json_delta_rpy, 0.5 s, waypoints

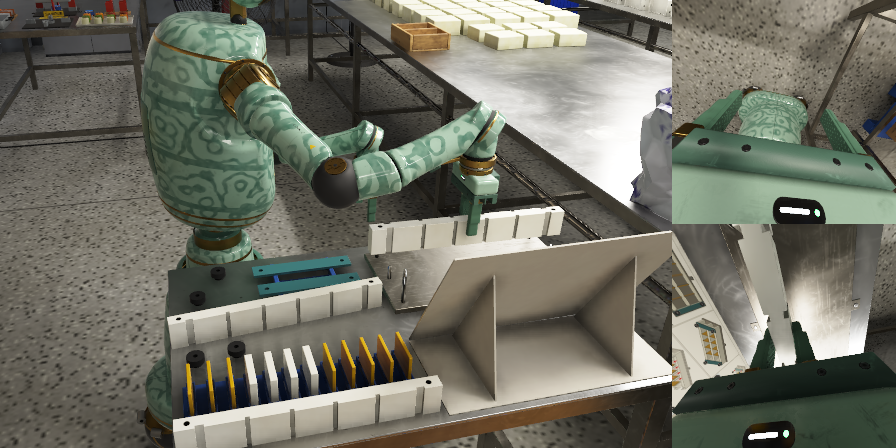R 470 -497 938, -2 0 -100, 1 100 0, 24. L 412 13 736, 0 0 -100, 0 -100 0, 110. Base. Camera -66 -1527 1545, 22 85 -47, 97 -25 1

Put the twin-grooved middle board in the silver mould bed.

{"right": {"position": {"x": 38.3, "y": 38.4, "z": -38.5}, "rotation": {"roll": -0.4, "pitch": -0.8, "yaw": 0.7}, "grip": 0.00}, "left": {"position": {"x": -0.6, "y": -0.1, "z": 0.2}}}
